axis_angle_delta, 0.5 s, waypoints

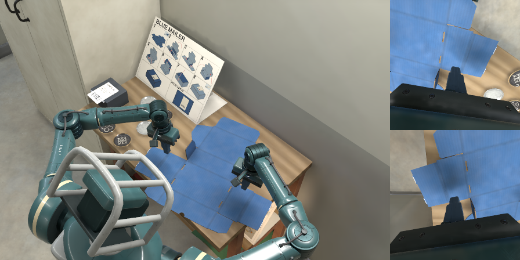R 510 -169 93, 2 11 -99, 0 99 11, 0. L 509 155 94, 1 -10 -100, -1 100 -10, 0. Base. Camera -268 -408 1340, 56 32 -76, 49 -87 0

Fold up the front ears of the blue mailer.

right position: -10.4 -2.5 -3.1; rotation: -0.99 0.11 0.00 5.4
left position: -10.5 2.5 -2.9; rotation: 1.00 0.07 0.00 5.3; gripper: 0.0
